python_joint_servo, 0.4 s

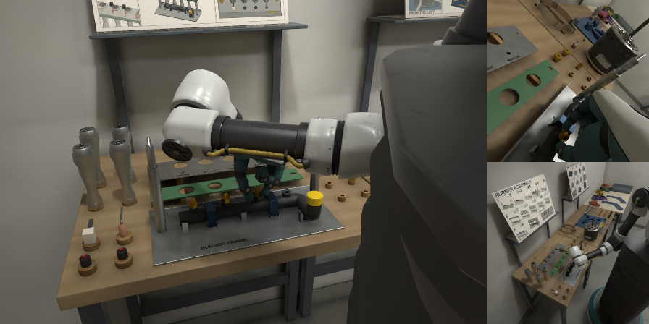R joints 6 6 83 -22 -115 128, 314 -362 54, 0 0 -100, -71 -70 0, 9, tips 14 29 124, 16 62 125, 6 44 66, -9 39 58, -22 39 54. Torso joints 462. Base. Camera 162 186 393, 28 -85 -44, -95 -30 -2
arm.servo_j([0.112, 0.101, 1.457, -0.392, -2.013, 2.242])
arm.gripper.move(0.009)
arm.move_thumb(0.014, 0.029, 0.124)
arm.move_index(0.016, 0.062, 0.125)
arm.move_middle(0.006, 0.044, 0.066)
arm.move_ring(-0.009, 0.039, 0.058)
arm.move_little(-0.022, 0.039, 0.054)
torso.move(0.462)
base.move(0.000, 0.000, 0.000)

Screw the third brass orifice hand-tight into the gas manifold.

arm.servo_j([0.057, 0.083, 1.528, -0.483, -1.921, 2.056])
arm.gripper.move(0.012)
arm.move_thumb(0.014, 0.027, 0.125)
arm.move_index(0.015, 0.065, 0.126)
arm.move_middle(0.006, 0.044, 0.071)
arm.move_ring(-0.010, 0.040, 0.064)
arm.move_little(-0.021, 0.039, 0.058)
